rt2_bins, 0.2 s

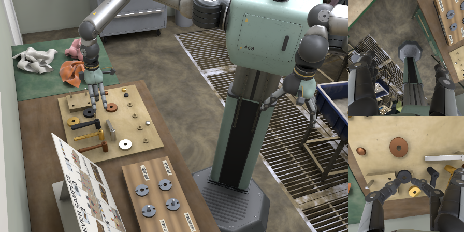R 216 -657 111, 6 5 -100, 78 62 8, 21, tips 0 -21 145, 23 101 131, 0 18 146, -23 102 129. L 394 116 428, 0 0 -100, 0 -100 0, 126, tips 0 76 145, 23 -74 147, 0 -74 147, -23 -74 147. Base. Camera 1307 -10 1160, -71 -18 -68, -31 95 6

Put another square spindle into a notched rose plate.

0 104 98 125 127 129 130 212 128 128 128 128 128 128 128 128 128 128 128 128 128 128 128 128 128 128 0 128 128 128 128 128 128 128 128 128 128 128 128 128 128 128
